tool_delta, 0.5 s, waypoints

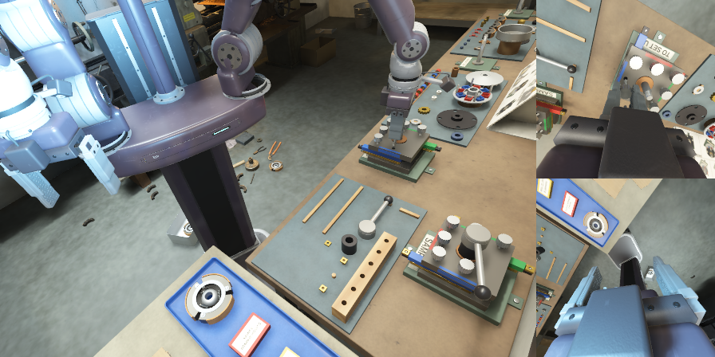R -350 283 339, 0 100 0, -99 0 -12, 94. L 254 482 652, -1 100 0, 48 0 88, 21. Base. Camera 613, -11 67 74, 99 16 0

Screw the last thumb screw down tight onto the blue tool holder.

R500500500500500500500 L501500512500500500479 B500500500
